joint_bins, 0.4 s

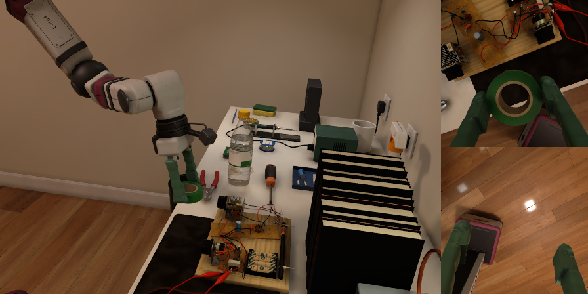R joints 53 6 63 11 -113 13, 562 -212 246, 0 0 -100, 0 -100 0, 100. L joints 17 30 82 20 -89 39, 463 445 133, 19 16 -97, 62 -79 0, 61. Torso joints 850. Camera 1106 53 537, -75 55 -38, 57 82 6

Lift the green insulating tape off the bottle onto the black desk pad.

128 128 128 128 128 128 255 142 101 53 100 187 125 139 128
